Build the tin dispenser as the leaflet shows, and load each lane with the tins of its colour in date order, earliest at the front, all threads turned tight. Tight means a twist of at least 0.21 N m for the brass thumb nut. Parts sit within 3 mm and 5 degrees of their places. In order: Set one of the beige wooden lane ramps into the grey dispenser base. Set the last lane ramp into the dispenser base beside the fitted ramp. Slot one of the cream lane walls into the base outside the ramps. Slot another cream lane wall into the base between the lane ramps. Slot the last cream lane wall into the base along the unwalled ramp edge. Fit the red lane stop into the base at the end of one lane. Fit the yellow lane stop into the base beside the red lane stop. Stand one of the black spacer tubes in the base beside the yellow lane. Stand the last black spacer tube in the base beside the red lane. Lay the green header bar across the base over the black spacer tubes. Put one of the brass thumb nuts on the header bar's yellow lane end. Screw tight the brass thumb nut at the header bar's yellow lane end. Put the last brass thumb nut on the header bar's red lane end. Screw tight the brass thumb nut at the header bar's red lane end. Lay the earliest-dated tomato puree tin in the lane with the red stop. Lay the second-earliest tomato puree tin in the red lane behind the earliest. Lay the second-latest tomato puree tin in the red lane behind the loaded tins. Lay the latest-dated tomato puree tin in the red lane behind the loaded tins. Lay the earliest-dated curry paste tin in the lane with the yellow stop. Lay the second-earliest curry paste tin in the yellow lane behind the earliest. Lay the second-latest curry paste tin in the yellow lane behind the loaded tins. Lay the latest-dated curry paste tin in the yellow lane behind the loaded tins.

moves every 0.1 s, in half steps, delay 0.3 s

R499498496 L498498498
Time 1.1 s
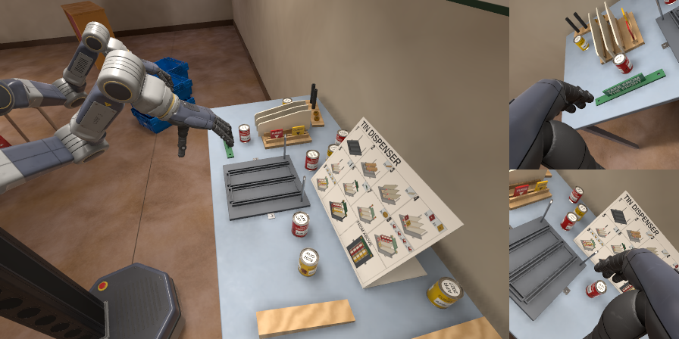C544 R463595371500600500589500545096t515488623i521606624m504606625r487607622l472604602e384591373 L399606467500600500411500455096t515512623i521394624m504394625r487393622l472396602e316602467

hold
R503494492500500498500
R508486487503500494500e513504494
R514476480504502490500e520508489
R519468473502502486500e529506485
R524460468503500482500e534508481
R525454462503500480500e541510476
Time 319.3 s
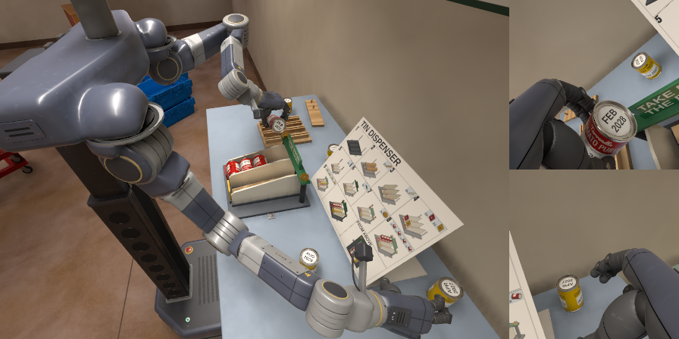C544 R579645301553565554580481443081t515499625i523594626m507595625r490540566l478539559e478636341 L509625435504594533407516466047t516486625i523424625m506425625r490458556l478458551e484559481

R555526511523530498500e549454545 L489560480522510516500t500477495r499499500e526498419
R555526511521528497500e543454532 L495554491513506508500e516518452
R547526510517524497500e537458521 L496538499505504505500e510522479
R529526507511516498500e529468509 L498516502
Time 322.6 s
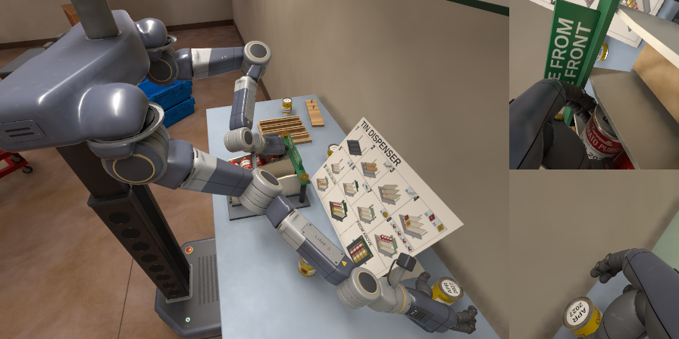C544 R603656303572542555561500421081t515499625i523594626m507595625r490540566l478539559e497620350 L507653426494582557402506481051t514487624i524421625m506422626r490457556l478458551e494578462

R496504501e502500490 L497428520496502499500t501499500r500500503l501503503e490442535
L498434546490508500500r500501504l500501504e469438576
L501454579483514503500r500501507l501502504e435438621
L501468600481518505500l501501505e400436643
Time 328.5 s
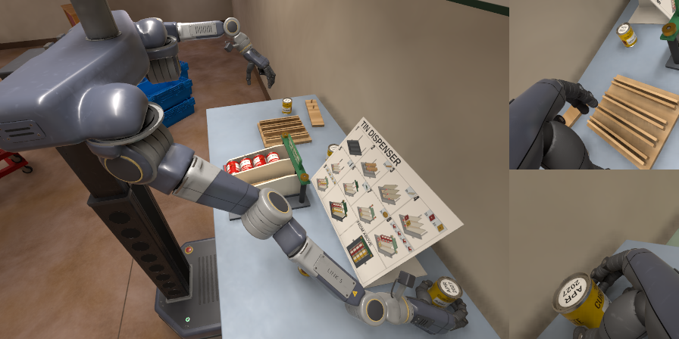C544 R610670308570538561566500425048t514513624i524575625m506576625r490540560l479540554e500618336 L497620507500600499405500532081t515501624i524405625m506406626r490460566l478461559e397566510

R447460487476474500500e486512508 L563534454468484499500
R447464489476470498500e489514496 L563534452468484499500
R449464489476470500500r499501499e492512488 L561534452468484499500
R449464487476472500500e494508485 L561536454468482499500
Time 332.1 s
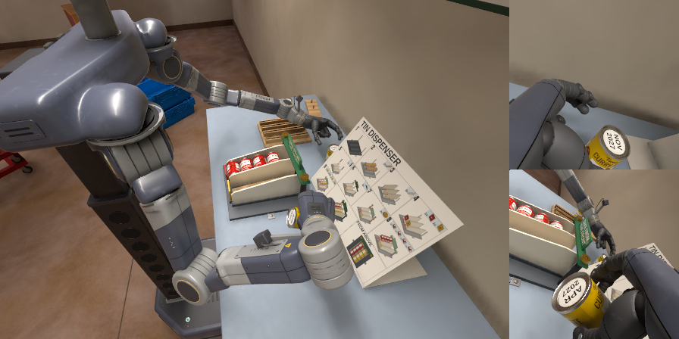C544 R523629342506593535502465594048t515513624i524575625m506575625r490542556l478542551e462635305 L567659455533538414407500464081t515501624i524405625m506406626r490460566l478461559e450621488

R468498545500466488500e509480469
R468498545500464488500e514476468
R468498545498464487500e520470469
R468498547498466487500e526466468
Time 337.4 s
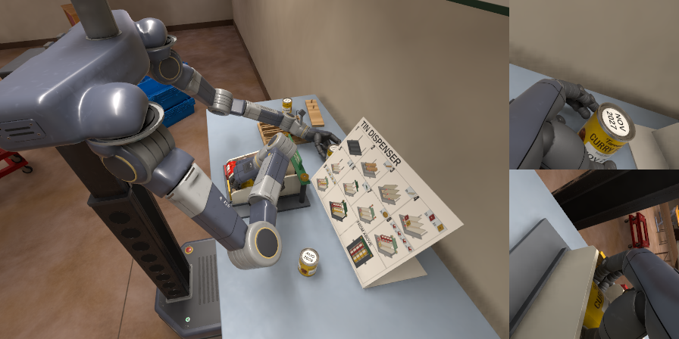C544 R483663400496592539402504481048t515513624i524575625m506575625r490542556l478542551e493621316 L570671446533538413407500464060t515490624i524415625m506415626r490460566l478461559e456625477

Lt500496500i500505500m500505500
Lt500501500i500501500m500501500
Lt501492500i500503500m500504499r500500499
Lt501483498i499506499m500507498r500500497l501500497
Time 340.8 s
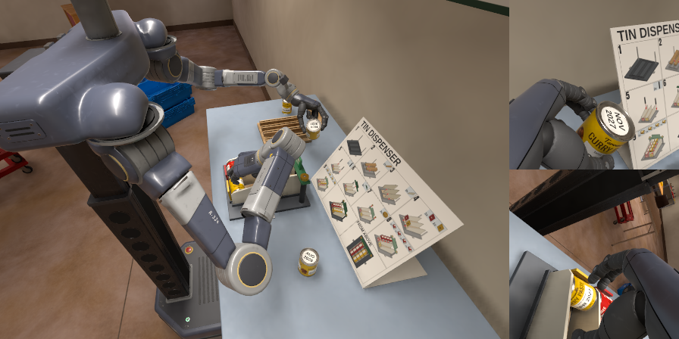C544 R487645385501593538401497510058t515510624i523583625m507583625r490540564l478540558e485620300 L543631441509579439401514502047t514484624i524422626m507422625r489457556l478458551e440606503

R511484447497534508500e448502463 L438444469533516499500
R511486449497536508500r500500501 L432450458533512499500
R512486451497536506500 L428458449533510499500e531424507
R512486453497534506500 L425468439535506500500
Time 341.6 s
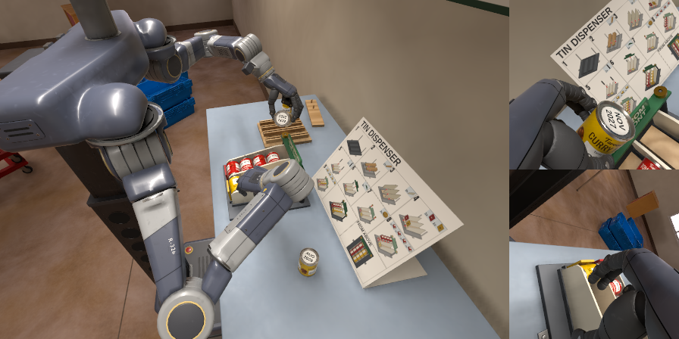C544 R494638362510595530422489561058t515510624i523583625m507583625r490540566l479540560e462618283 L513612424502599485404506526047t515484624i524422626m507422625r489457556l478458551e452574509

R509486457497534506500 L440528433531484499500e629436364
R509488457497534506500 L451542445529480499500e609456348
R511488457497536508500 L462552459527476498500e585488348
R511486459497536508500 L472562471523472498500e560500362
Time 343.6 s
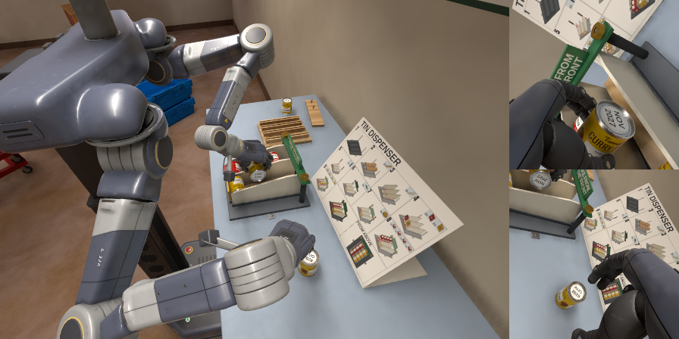C544 R511624309506600505548493587058t515510624i523583625m507583625r490540566l479540560e432612275 L493645402496593538402504481047t516484624i524422625m506422626r489457556l478458551e497561438

R516484444497532506500e513494494 Lt499478495
R513490458499526506500e511494494
R507496471497516504500e508502499
R502500486498508502500
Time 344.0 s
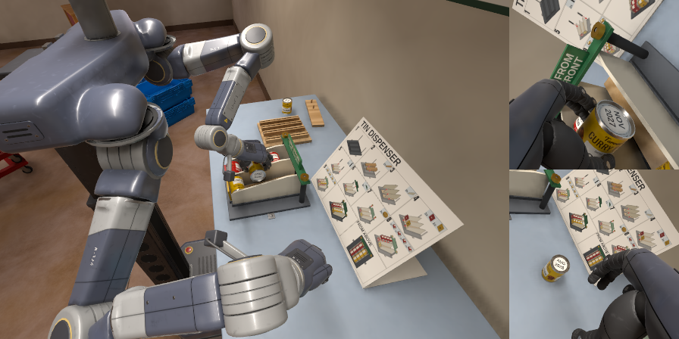C544 R514620296501600501570498571058t515510624i523583625m507583625r490540566l479540560e432609273 L492645402496593538402504481047t516484624i524422625m506422626r489457556l478458551e497561438

R498500498
hold
hold
R498498502
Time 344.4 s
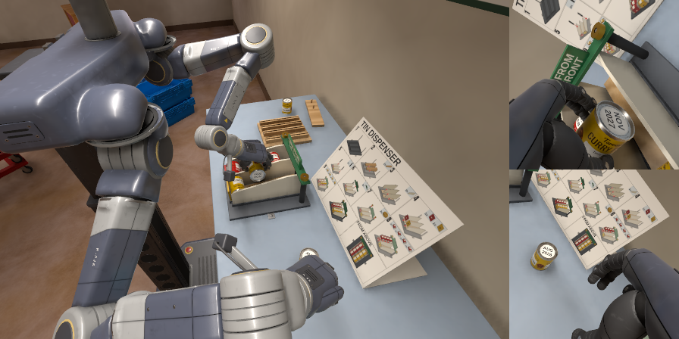C544 R516620292499600500576500566058t515510624i523583625m507583625r490540566l479540560e434609273 L492645402496593537402504481047t514484624i524422625m506422626r489457556l478458551e497561438

hold
hold
R497498506 L497500504
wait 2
R498498502 Lt502477496
hold
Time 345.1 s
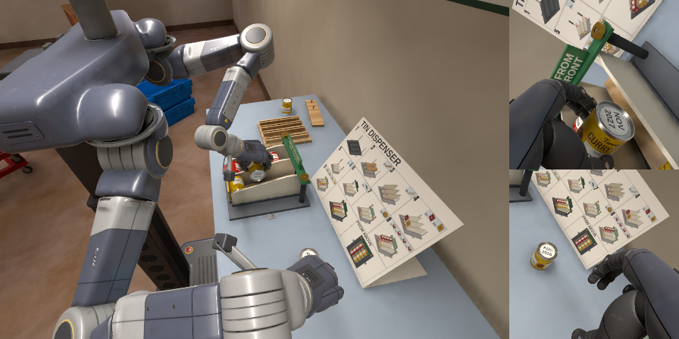C544 R516620292499600500575501566058t515510624i523583625m507583625r490540566l479540560e434609273 L492645402496593538402504481047t514484624i524422625m506422626r489457556l478458551e497561439

L498502500
L498512500502500500500
L498524502
L498534502
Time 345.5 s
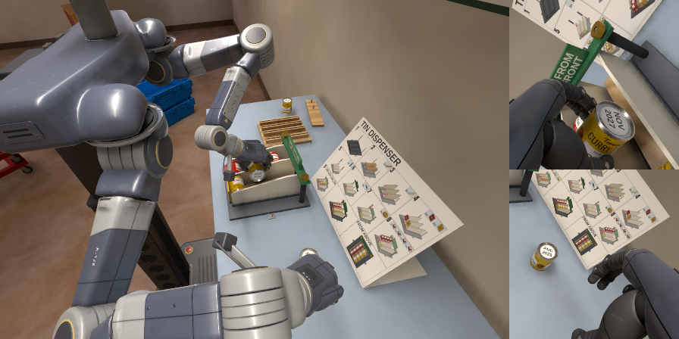C544 R516620292499600500575500566058t515510624i523583625m507583625r490540566l479540560e434609273 L492646402496593538402504481047t515484624i524422625m506422626r489457556l478458551e497561438

L498540502
L498546500e499530482
L498546500e501526482
L498540502
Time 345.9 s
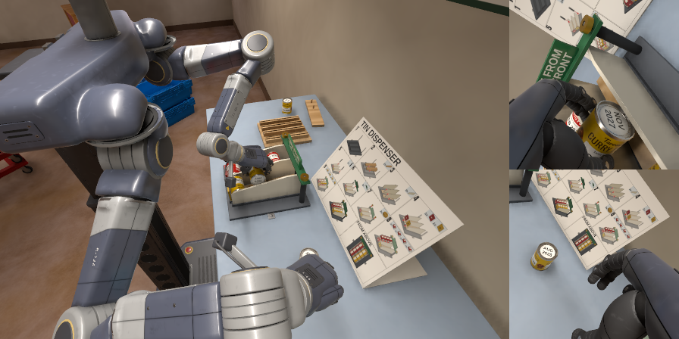C544 R516620292499600500575501566058t515510624i523583625m507583625r490540566l479540560e434609273 L493653402496592538402503481047t515484624i524422625m506422626r489457556l478458551e498567437

R498498502 L498530502
L498514502
L498502502
hold
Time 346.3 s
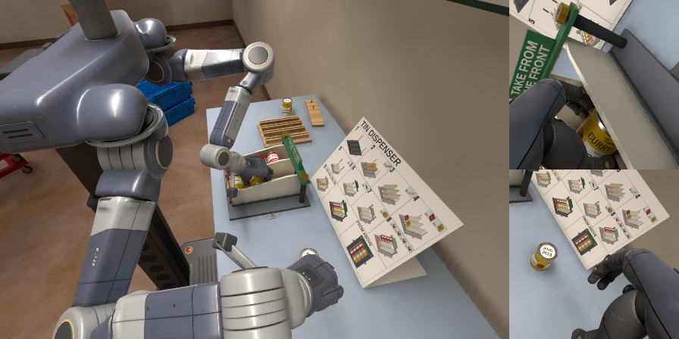C544 R516620292499600500575501566058t515510624i523583625m507583625r490540566l479540560e434609273 L493662402496592539402503481047t515484624i524422625m506422626r489457556l478458551e498572434

hold
Lt501486498i500507499m500507499
Lt500498500i500501500m500501500
Lt500501500i500499500m500499500
Lt500502500i500497500m500497500
Lt500503500i500496500m500496500
Lt500506500i500494500m500494500r500501501l500501501
Lt500513500i500487500m500487500r500501502
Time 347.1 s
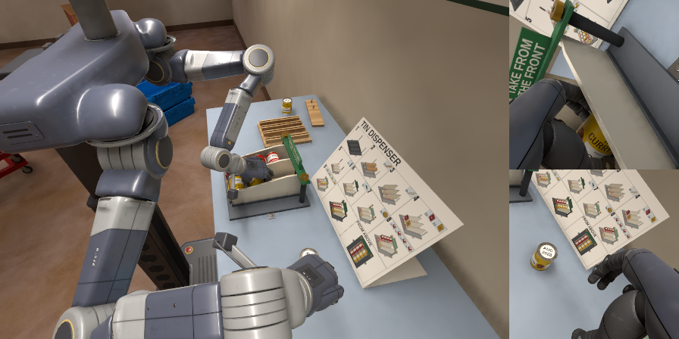C544 R516620292499600500575501566058t515510624i523583625m507583625r490540566l479540560e434609273 L493663402496592538402503481051t515486625i524421625m506420626r489457556l478458551e498573434

Lt500513500i500488500m500488500r500502506l501502505
Lr500501504l501501504
Lt501509499m500497499r500502507l501501506
Lt501510499
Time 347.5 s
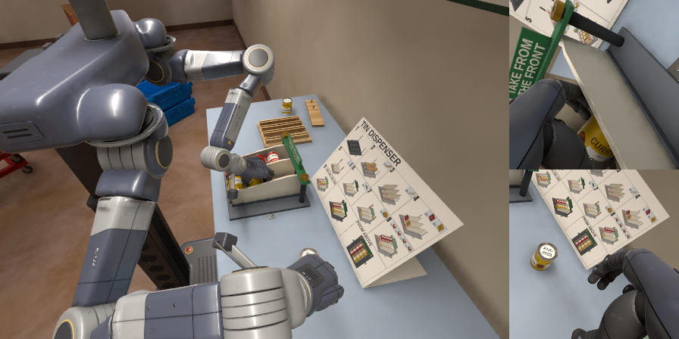C544 R516620292499600500575501566058t515510624i523583625m507583625r490540566l479540560e434609273 L493663402496592538402504481068t515494625i524411626m506411626r490458557l478459552e498572434

Lt501510499r500501504l501501504
Lt501511498l500500502
Lt501512498r500500501l500500501
L492490501t501513498
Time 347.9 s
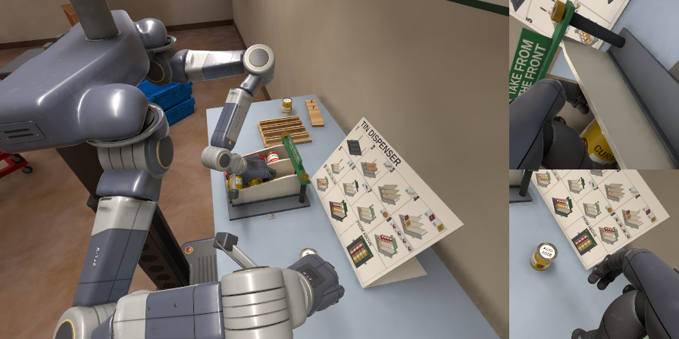C544 R516620292499600500575501566058t515510624i523583625m507583625r490540566l479540560e434609273 L493663402496592538402504481076t515496625i524406625m506405625r490460564l478460558e498572434

L492468501t501514498
L490444498500502500500t500514497e501460508
L488420500498508502500e499440520
L492408501493514503500t500501499e495430540
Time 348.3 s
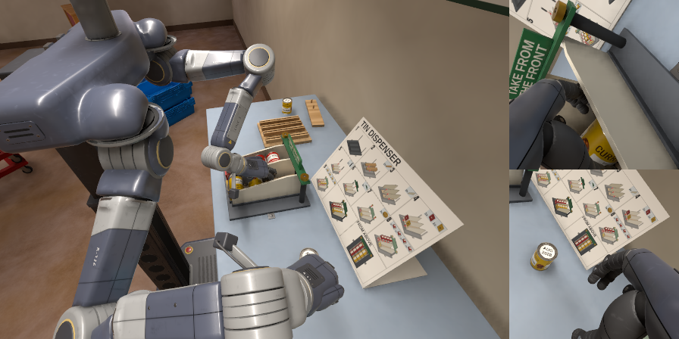C544 R516620292499600500575501566058t515510624i523583625m507583625r490540566l479540560e434609273 L493661402496592538402504481078t515498625i524406625m506405625r490460566l478461559e498570435

L495414505487522504500t500493501e488430557
L499424508483530503500t500492502e483432576
L503428509481532505500e474438595
L510432514479530505500t500497501e460450613
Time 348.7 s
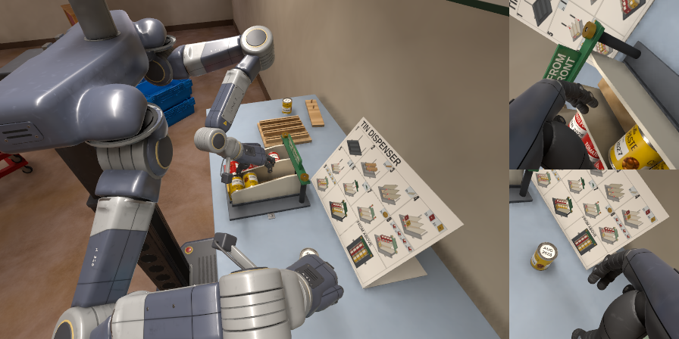C544 R516620292499600500575500566058t515510624i523583625m507583625r490540566l479540560e434609273 L492643401498594535401502489088t515509623i524406625m506405625r490460566l478461559e496556443

L522434524476528500500e446478641
L541444535476522496500e430496650
L564472552477508492500e421504629
L578496564477494490500
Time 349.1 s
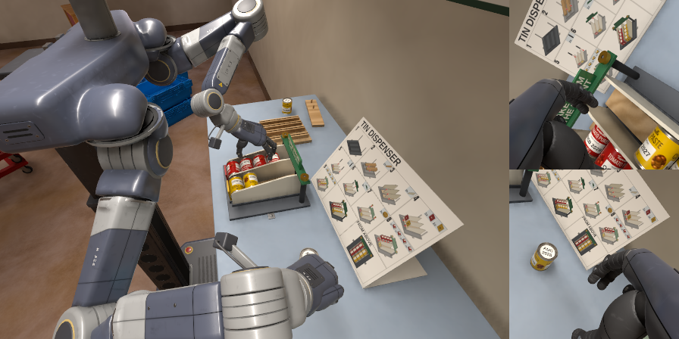C544 R516620292499600500575500566058t515510624i523583625m507583625r490540566l479540560e434609273 L494628403502598520401500513082t515502624i524406625m506405625r490460566l478461559e488546469

L577514570480486488500
L570522577480482484500
L554526586479478482500e424550574
L534526595479476482500e411552570
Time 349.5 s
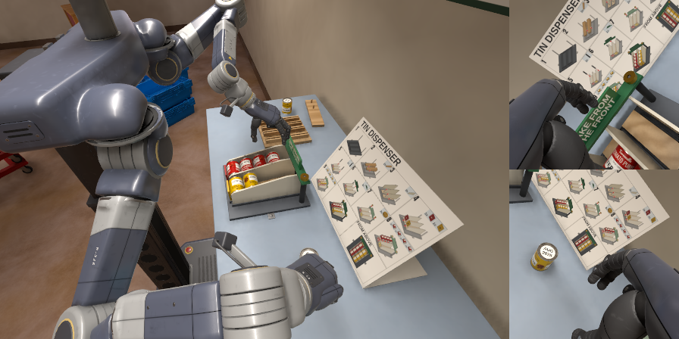C544 R516620292499600500575500566058t515510624i523583625m507583625r490540566l479540560e434609273 L509623414509600503402509515081t515501625i524406625m506405625r490460566l478461559e471550494

L511524599477476482500e392560565
L493522600477476482500e370568559
L475522601477476482500
L465520599479476482500
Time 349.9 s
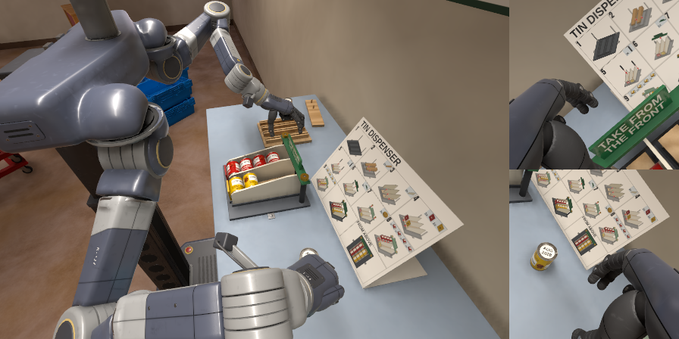C544 R516620292499600500575500566058t515510624i523583625m507583625r490540566l479540560e434609273 L521629433522597490403522497081t515501625i524406625m506405625r490460566l478461559e451562509

L463518595479476482500
L472520593478474484500e359558480
L478520592480472484500e384550468
L485520587480472484500
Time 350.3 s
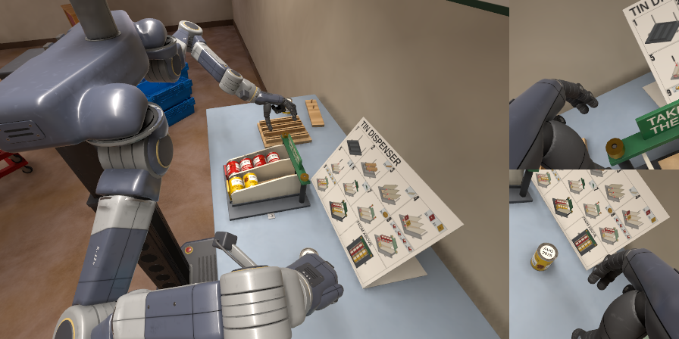C544 R516620292499600500575500566058t515510624i523583625m507583625r490540566l479540560e434609273 L516633455538590479409533475081t515501625i524406625m506405625r490460566l478461559e414579514

L490520583480472486500
L492520580482472487500
L495520576482472485500e460544463
L497518575482472485500e486512485
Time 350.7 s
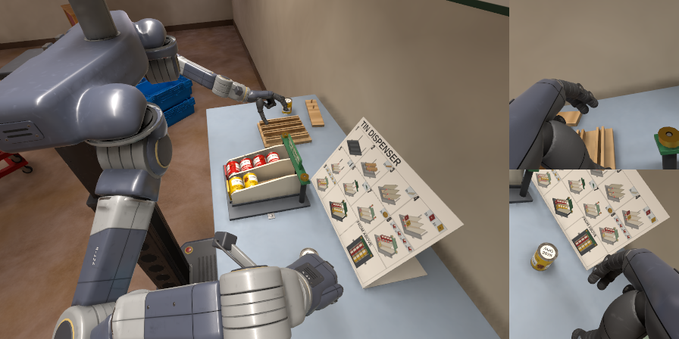C544 R516620292499600500575501566058t515510624i523583625m507583625r490540566l479540560e434609273 L512637474554580474421537451081t515501625i524406625m506405625r490460566l478461559e392592505

L500518571482472487500e498502498
L502520569480470486500e503512496
L504520570480470484500e506524491
L505518568482470485500e506532487
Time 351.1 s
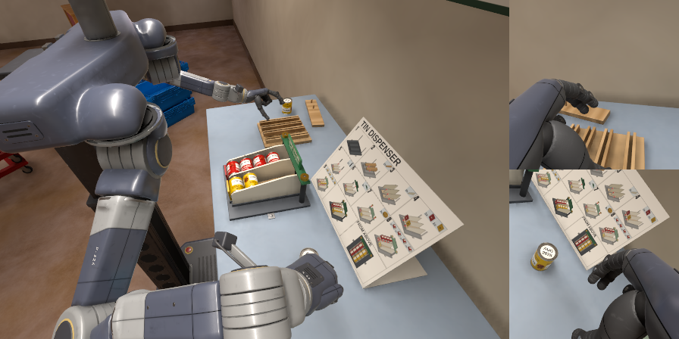C544 R516620292499600500575500566058t515510624i523583625m507583625r490540566l479540560e434609273 L512641491567570477438537431081t515501625i524406625m506405625r490460566l478461559e387597500

L507516566482470487500e509540483
L507516564482470487500e512546480
L510518563482470487500e515554472
L510518563482470487500
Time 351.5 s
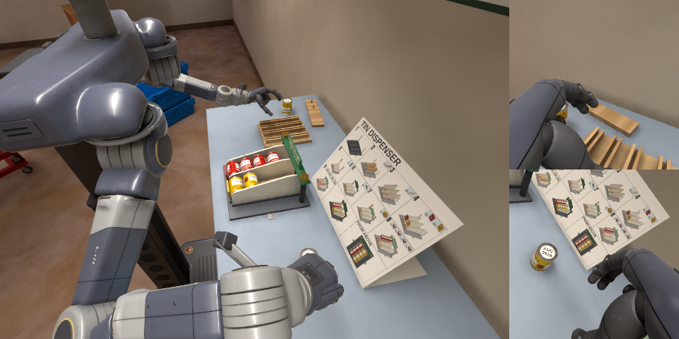C544 R516620292499600500575501566058t515510624i523583625m507583625r490540566l479540560e434609273 L513646507579559484460531414081t515501625i524406625m506405625r490460566l478461559e388604497

L512518563482470487500
L511518565482470487500
L511518565482470487500
L513518565484470487500e544550471
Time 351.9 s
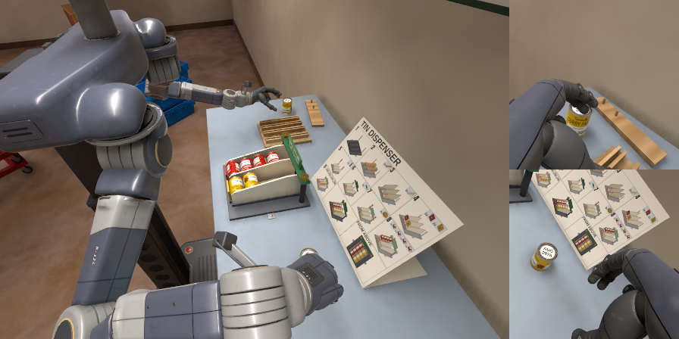C544 R516620292499600500575501566058t515510624i523583625m507583625r490540566l479540560e434609273 L516649522587549496483521404081t515501625i524406625m506405625r490460566l478461559e393616491

L514518563484470489500e549556460
L509520554486474489500e549548460
L504522537489482492500e539538462
L501520520494490497500e527528470
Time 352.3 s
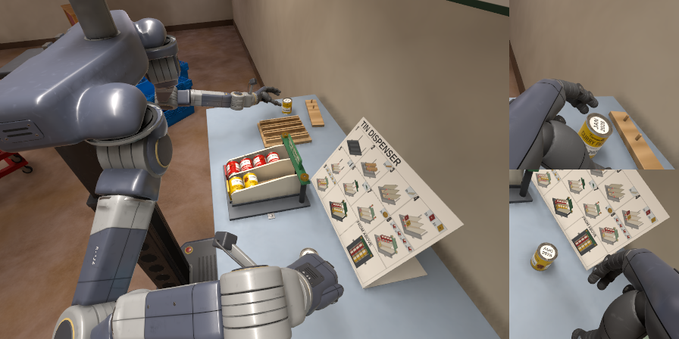C544 R516620292499600500575501566058t515510624i523583625m507583625r490540566l479540560e434609273 L520654537591541510507508401081t515501625i524406625m506405625r490460566l478461559e403626485

hold
L498500502
hold
hold
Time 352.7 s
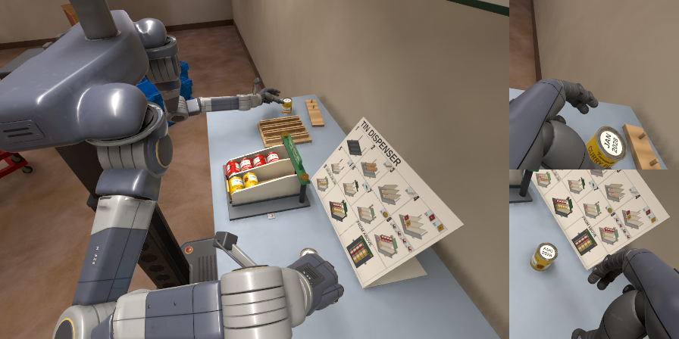C544 R516620292499600500575501566058t515510624i523583625m507583625r490540566l479540560e434609273 L521658545591538518519500402081t515501625i524406625m506405625r490460566l478461559e409632479

hold
hold
L500498498
hold
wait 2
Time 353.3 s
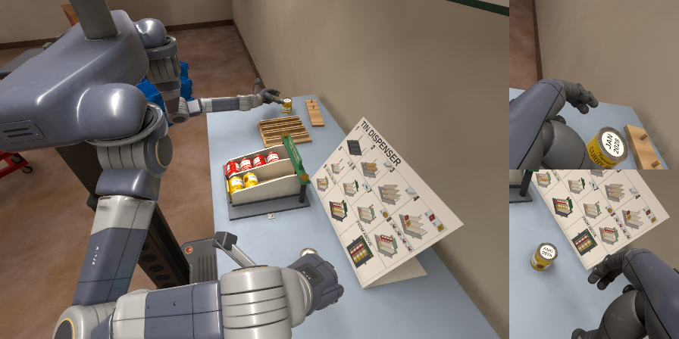C544 R516620292499600500575501566058t515510624i523583625m507583625r490540566l479540560e434609273 L521658544591538518519501402081t515501625i524406625m506405625r490460566l478461559e409632479

L506516501500500498500t500496500i500505500m500505500e517514483
L516536503498500498500e536526468
L524546504m500505500e549526464
L528546505t499496500i500505500m500505500e554522467
L528540503i500505500m500505500e550514478
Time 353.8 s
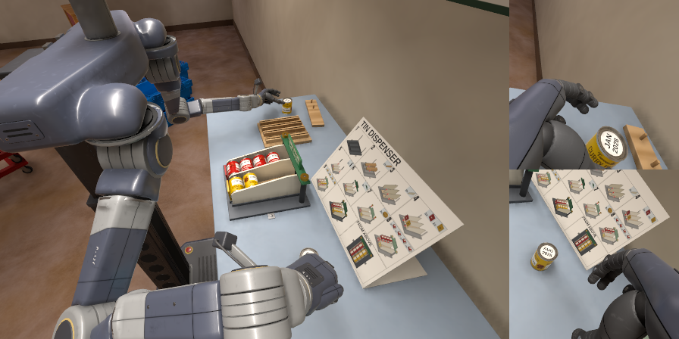C544 R516620292499600500575501566058t515510624i523583625m507583625r490540566l479540560e434609273 L522661545591537518519500402077t516499625i524408625m506407625r490460566l478461559e413635476

L524528504t500496500i500505500m500505500e540506489
L511512504t500497500i500505500m500505500e523502496
L502502500t500497500i500505500m500505500
Lt500497500i500505500m500505500
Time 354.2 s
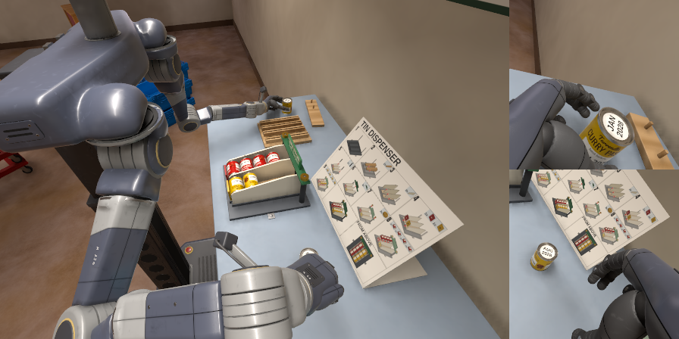C544 R516620292499600500575501566058t515510624i523583625m507583625r490540566l479540560e434609273 L529670545591537517519500402066t515495625i524414625m506414625r490460566l478461559e423638471

Lt500496500i500505500m500505500
Li500505500m500505500
Lt500496500i500505500m500505500
Lt500496500i500505500m500505500
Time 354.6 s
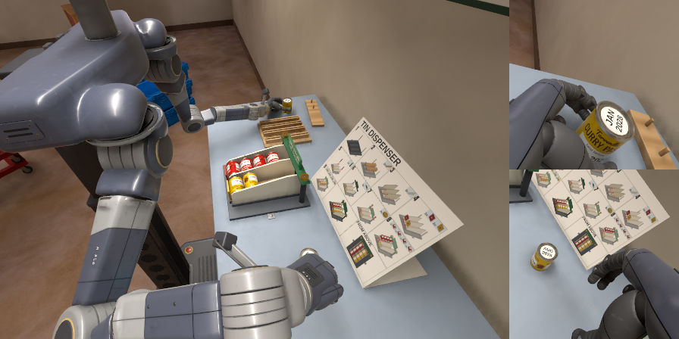C544 R516620292499600500575501566058t515510624i523583625m507583625r490540566l479540560e434609273 L530671546591537517519500402057t515492625i524420625m506420625r490460566l478461559e424638471

Lt500500499i500501500m501500500
Lt500492499i499503499m500503499r500500499
Lt501483498i499507499m500506498r500500497l501500497
Lt502477497i499510498m499510497
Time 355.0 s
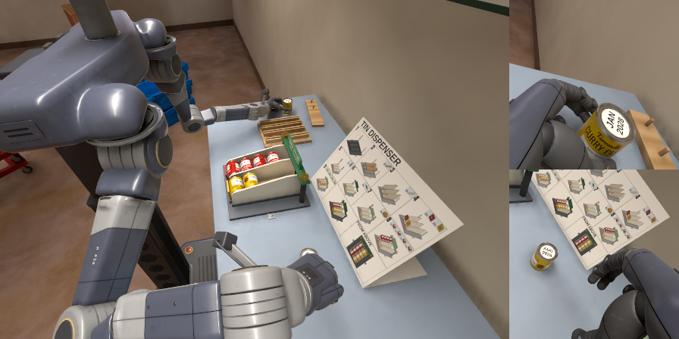C544 R516620292499600500575501566058t515510624i523583625m507583625r490540566l479540560e434609273 L530671546591537517519500402050t515489625i524424626m506424625r490460566l478461559e424638471

Li499510498r500500497
L498494502t502477497i499513498m499512497r500500497l501499498e503502492
L498476502l501499498e499502492
L498452498502502502500i499512498r500500497l500500498
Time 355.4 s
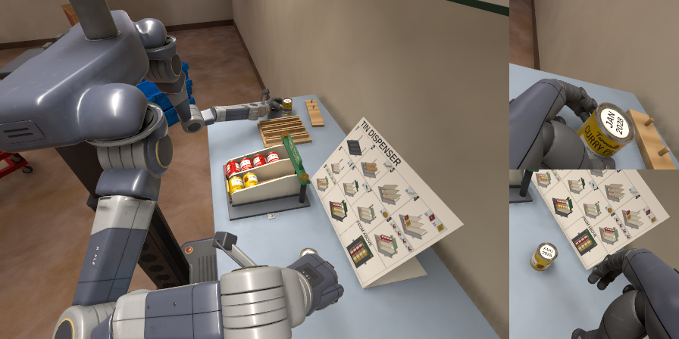C544 R516620292499600500575501566058t515510624i523583625m507583625r490540566l479540560e434609273 L530671546591537517519500402048t515487624i524425625m506424625r490460563l479461557e424638471

L494432485507506507500t502477496r500499497l500500498
L492424466514512515500
L486436437517516519500r500499498l500499498e449492512
L484452414517518521500
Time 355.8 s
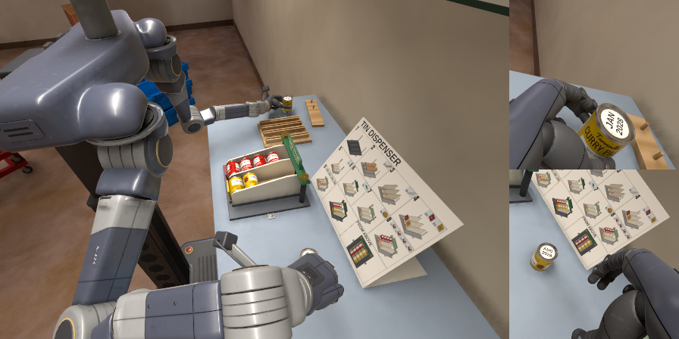C544 R516620292499600500575501566058t515510624i523583625m507583625r490540566l479540560e434609273 L530664545591538517518501402047t515488624i524425625m506425625r490460560l479460554e421638471

L484462404517520521500r500499498l500499498
L484466402519520521500e459498489
L484468404519518521500e461488505
L482470404519518521500r500499499l500499499e467484517
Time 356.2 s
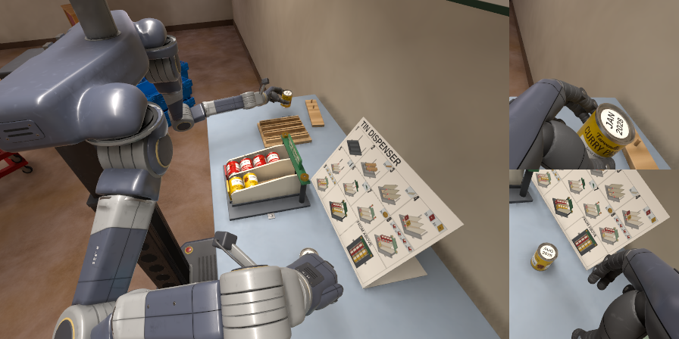C544 R516620292499600500575501566058t515510624i523583625m507583625r490540566l479540560e434609273 L527652530586550512505515401047t514488624i524425625m506425625r490459558l478459552e410637470

L482470404519520521500e472470544
L484470402518520523500e485452577
L484470402518520523500e507438592
L484470404519520521500e525448577
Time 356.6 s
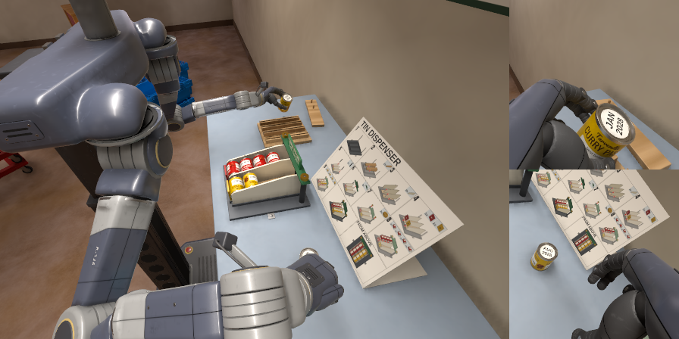C544 R516620292499600500575501566058t515510624i523583625m507583625r490540566l479540560e434609273 L524645508578562508487528405047t515488624i524426625m506425625r490458556l478458551e402634474

L484470404519518521500e539474545
L484468402518518523500e549496521
L487466400519520521500e559510502
L487468400521520522500e566526483
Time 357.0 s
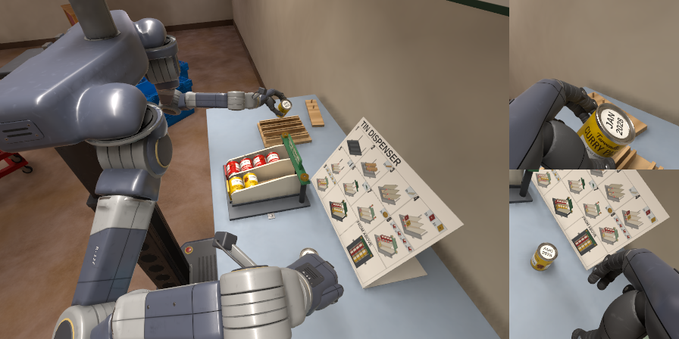C544 R516620292499600500575501566058t515510624i523583625m507583625r490540566l479540560e434609273 L520640486567574507468537413047t515488624i524425625m506425625r490458556l478458551e406624489

L486468402521520522500
L484470402519520521500
L486470406517518521500
L485472410517516521500e585534427
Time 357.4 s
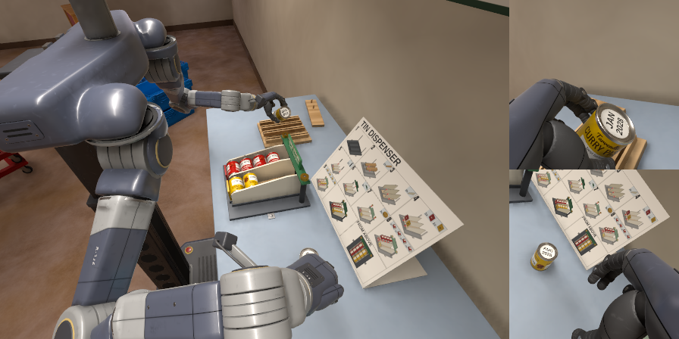C544 R516620292499600500575501566058t515510624i523583625m507583625r490540566l479540560e434609273 L517633464553584510449541425047t515488624i524426625m506425625r490458556l478458551e421629486

L486476416515516519500e569534414
L485480422513514516500e569518429
L486480427514514515500e576498446
L490480437510512512500e553502438
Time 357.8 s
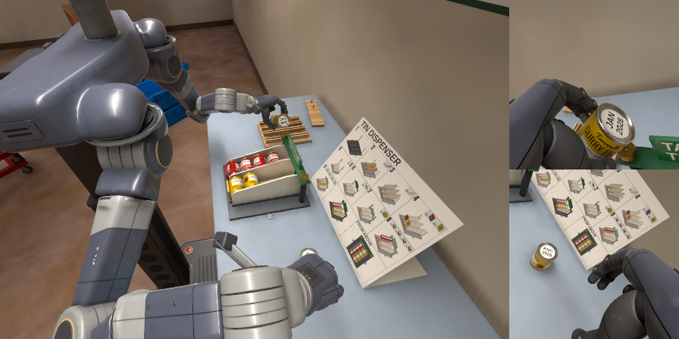C544 R516620292499600500575501566058t515510624i523583625m507583625r490540566l479540560e434609273 L513627443540590515433540438047t515488624i524426625m506425625r490458556l478458551e439636471

L493484448509510510500e516520418
L490488454509510510500e493524408
L490488454509510510500e489518411
L490494450508510512500e488512415
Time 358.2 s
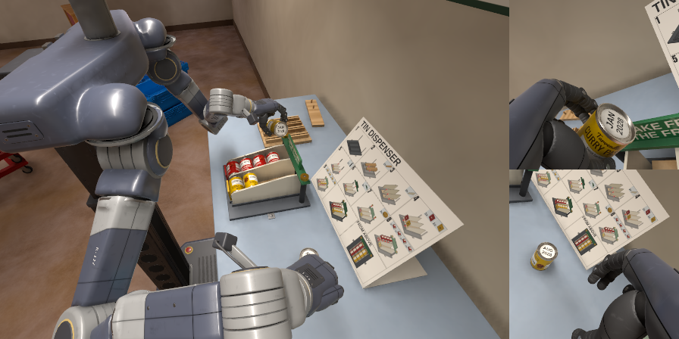C544 R516620292499600500575501566058t515510624i523583625m507583625r490540566l479540560e434609273 L511624429532593520423537448047t515488624i524425625m506425625r490458556l478458551e450638456

L489500445510512514500e487506421
L489504443514514515500e488502429
L491520446515516517500e490500450
L490540450517518521500e492500474
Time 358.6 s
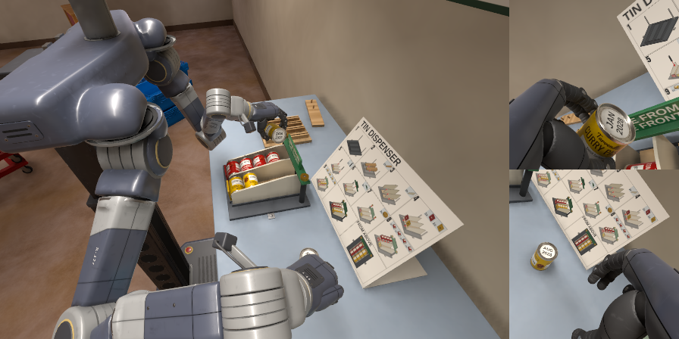C544 R516620292499600500575501566058t515510624i523583625m507583625r490540566l479540560e434609273 L509622418525594524416533457047t515488624i524425625m506425625r490458556l478458551e448640437

L494560464517518521500e484504497
L495574479515518519500e476510512
L495568491510512514500
L496550499505506507500
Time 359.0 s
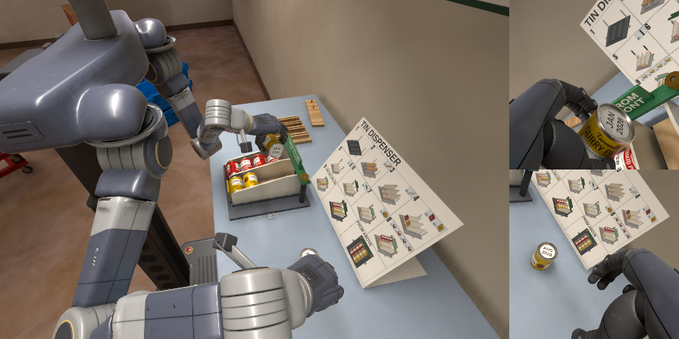C544 R516620292499600500575501566058t515510624i523583625m507583625r490540566l479540560e434609273 L507629406514593534407524472047t515488624i524425625m506425625r490458556l478458551e445641430

L498526502
hold
L498498500500500500500
hold
